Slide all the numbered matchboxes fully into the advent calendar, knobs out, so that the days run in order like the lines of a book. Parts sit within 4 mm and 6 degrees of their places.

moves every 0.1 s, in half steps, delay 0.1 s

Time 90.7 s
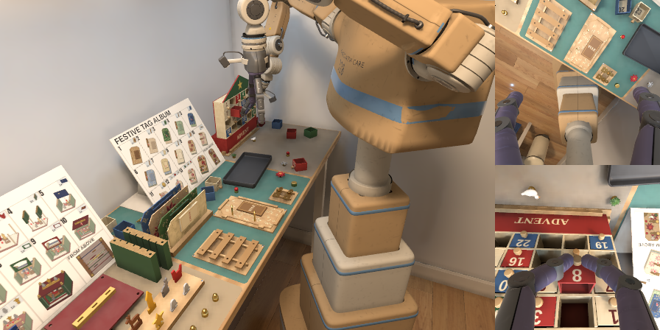C531 R491630583453586519457497410008t500488646i500512647e536517592 L503579456500600500486500599126t500575646i500426647e533503410

hold
hold
R485498508
R467498515e483502489
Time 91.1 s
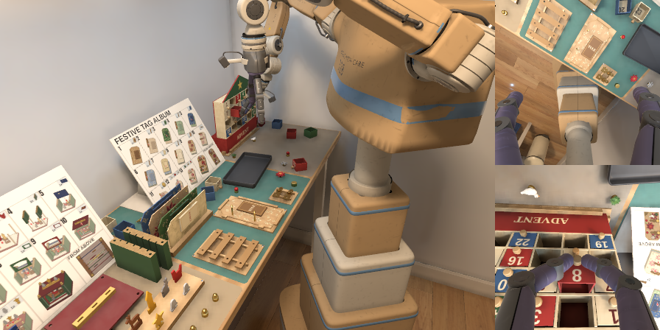C531 R490630584453586519457497410008t500488646i500512647e536517592 L503579455500600500486500599126t500575646i500426647e533502410

R463498519
R467496515t500502499i500496498
R478494509t500501500i500499500
R491494505t500499500i500501500
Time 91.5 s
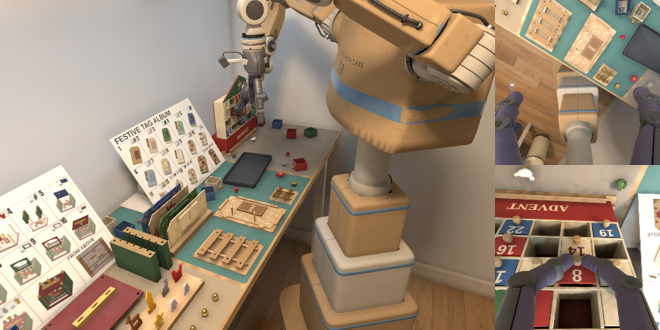C531 R482630587453586519457497410008t500487646i500512647e534517591 L503579455500600500486500599126t500575646i500426647e533503410

Rt500497500i500503500
R507496497t500495500i500505500
R533498485t500493500i500507500
R564500477502498500500t500495500
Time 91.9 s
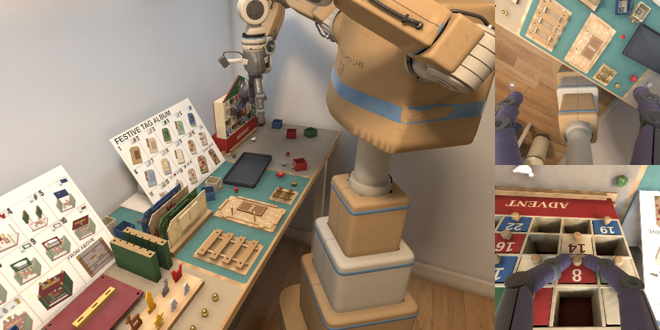C531 R484630587453586519457497410018t500482646i500516647e535517591 L503579455500600500486500599126t500575646i500426647e533502410

R583506486503488494500t500486500i500515500e533500521
R590512503502478488500t500483500i500518500e541496522
R592518520500470484500e541492520
R589520529503466482500e530494513
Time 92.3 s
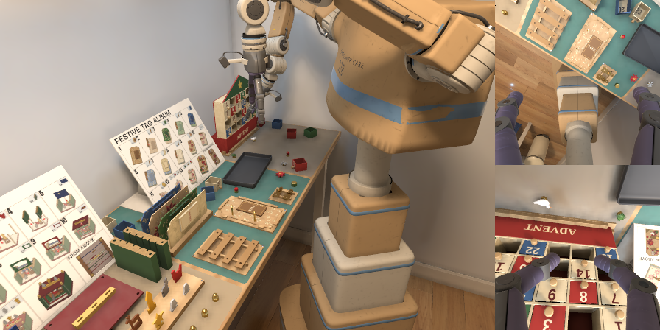C531 R502633587457589514470501405051t500466646i500533647e543516596 L503579455500600500486500599126t500575646i500426647e533503410

R588522533503466482500e523496509
R586522533503466482500t500499500e515500506
R588522533503466482500e509504505
R590522535503466482500
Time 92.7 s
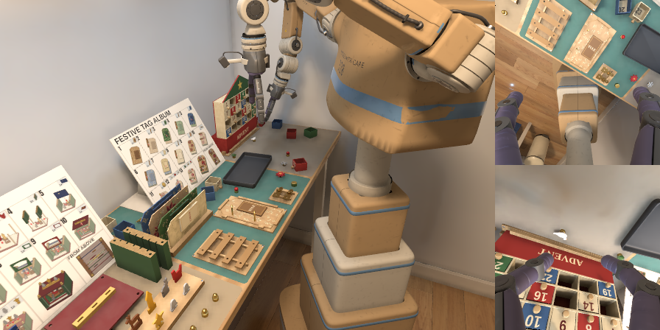C531 R520638594466594506495505400057t500463646i500536647e546516597 L503579455500600500486500599126t500575646i500426647e533503410

R590522535503466480500
R588522533503466480500
R586522533503466482500
R588522533503466482500
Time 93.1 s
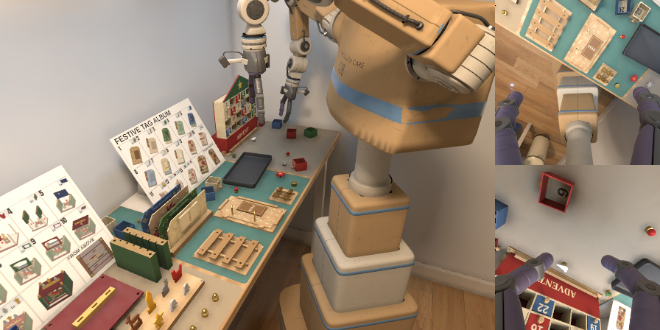C531 R538644601478598501520505402057t500463646i500536647e548519599 L503579455500600500486500599126t500575646i500426647e533503410

R588522533503466480500
R588522531503466480500
R590522533503466480500
R586522531503466482500
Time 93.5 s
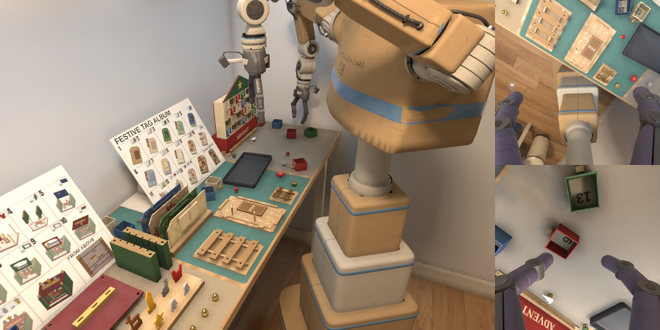C531 R557649608492600499544502410057t500463646i500536647e550525601 L503579455500600500486500599126t500575646i500426647e533503410

R573518527502472486500
R554512518504480488500
R531506511503490492500
hold
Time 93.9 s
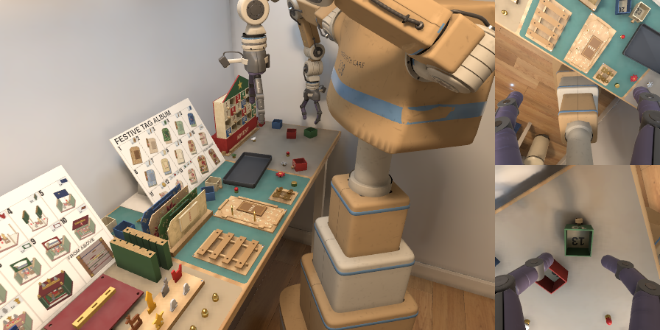C531 R568652613500600499558499418057t500463646i500536647e552529603 L503579456500600500486500599126t500575646i500426647e533503410

hold
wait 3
R500496498
hold
hold
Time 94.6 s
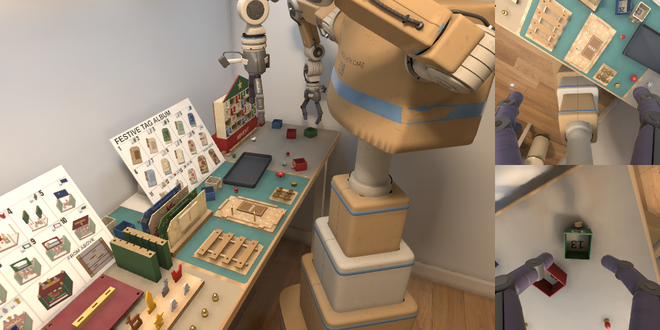C531 R568652613501600500558499418057t500463646i500536647e552529603 L503579455500600500486500599126t500575646i500426647e533503410

hold
R503530496500500502500
R503560494
R503560496
R502542498t500505500i500495500
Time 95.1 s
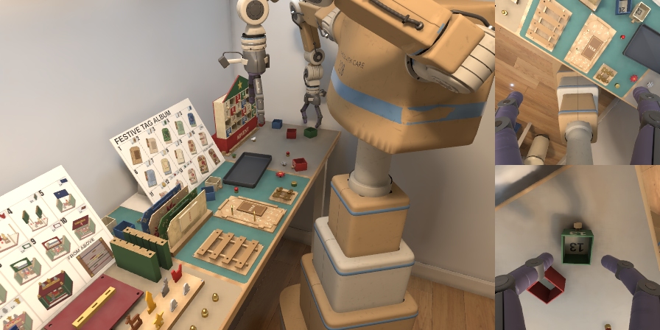C531 R568661613500600499558499418057t500463646i500536647e558537605 L503579455500600500486500599126t500575646i500426647e533503410

R502522498502500500500
R501510496t500505500i500494500
R503502496t500505500i500494500
R502500498t500505500i500494500
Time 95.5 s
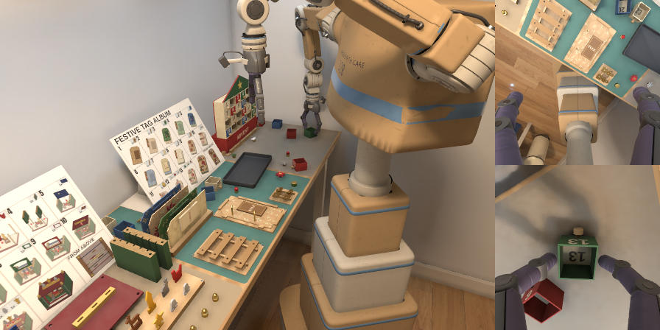C531 R568666612500600500558500418047t500468646i500531647e560540606 L503579455500600500486500599126t500575646i500426647e533503410

Rt500505500i500494500
Rt500501499i500497499
Rt500504499i500492498
R501492496500502500500t500507498i500489497
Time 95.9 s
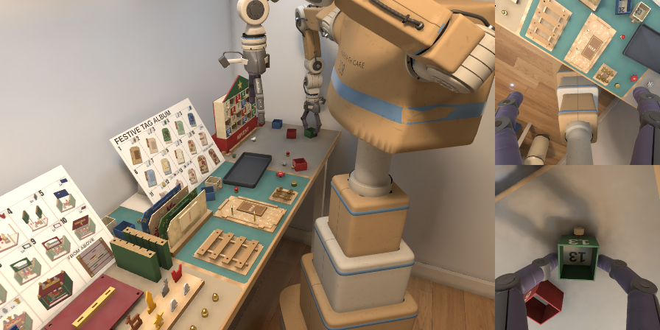C531 R568666613500600500558500418041t500471646i500528647e560540606 L503579455500600500486500599126t500575646i500426647e533503410

R494474483500510500500
R485456465500520500500t500508498
R462464442500538502500i500490497
R439480422500552502500
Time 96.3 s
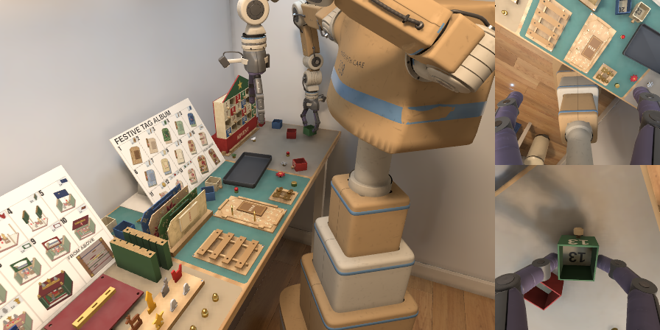C531 R564660606499600500544500410039t500472646i500527647e556534604 L503579455500600500486500599126t500575646i500426647e533503410

R423494420500558500500
R412498426500556498500e494514499
R403498429498556498500e505528505
R404496435498554498500e521554507
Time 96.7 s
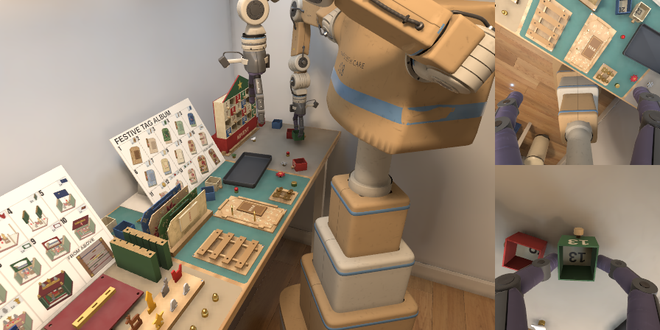C531 R546660590500600500505500400039t500472646i500527646e555536604 L503579455500600500486500599126t500575646i500426647e533503410

R400496437500556500500
R408498440500556500500
R419500444500552498500
R435510448500544498500
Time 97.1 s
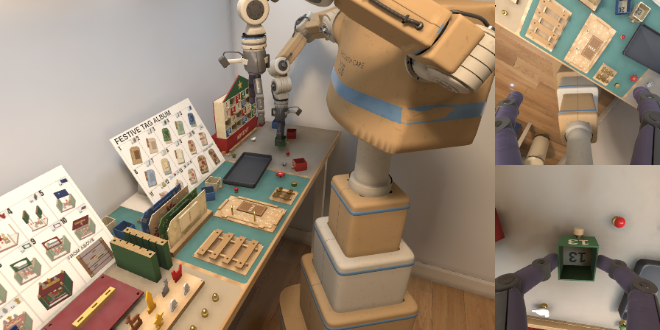C531 R526660578499600500466499406039t500472646i500527646e561557604 L503579456500600500486500599126t500575646i500426647e533503410

R461524464502526500500
R488532484502508500500t500505499i500492499
R503524496t500502500i500497500
Rt500499500i500501500
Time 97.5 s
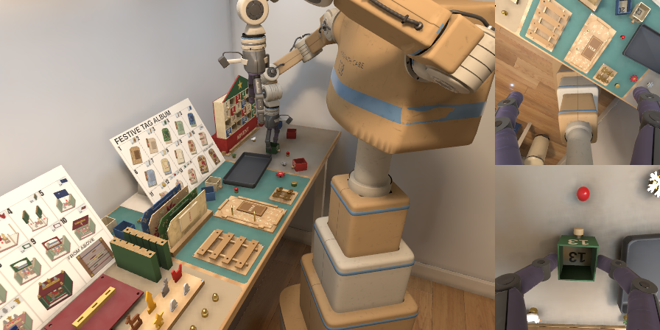C531 R520666573500600500456500410040t500471646i500528647e560570599 L503579455500600500486500599126t500575646i500426647e533503410

Rt500497500i500503500
Rt500495500i500505500
Rt500492500i500508500
Rt500494500
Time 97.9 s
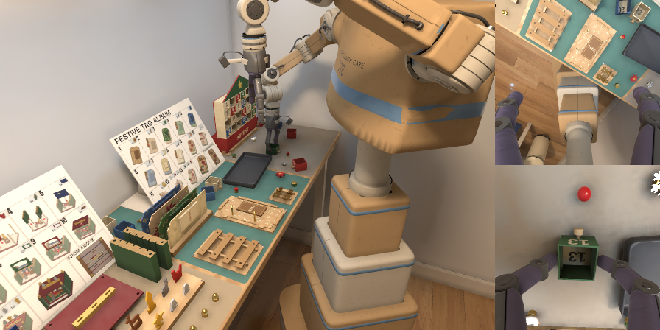C531 R520666573500600500456500410050t500466646i500532647e560570599 L503579455500600500486500599126t500575646i500426647e533503410

Ri500504500
hold
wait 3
R502492498t500506500i500494500
R507466497t500512500i500488500
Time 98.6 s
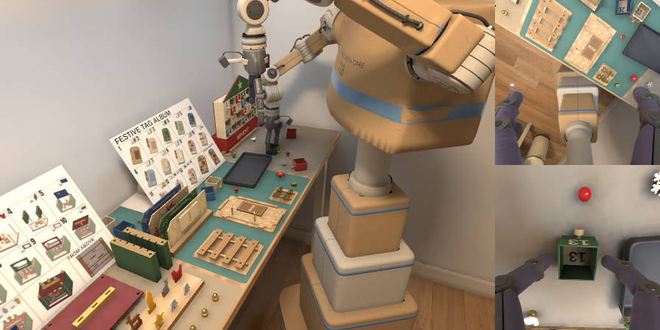C531 R520665573500600500456500410052t500465646i500534647e560570599 L503579455500600500486500599126t500575646i500426647e533503410

R511442496501500504500t500512500i500488500
R520452491508500515500t500512500i500487500
R531480484514500526500t500503499i500495499
R537496479517500535500t500506498i500490497
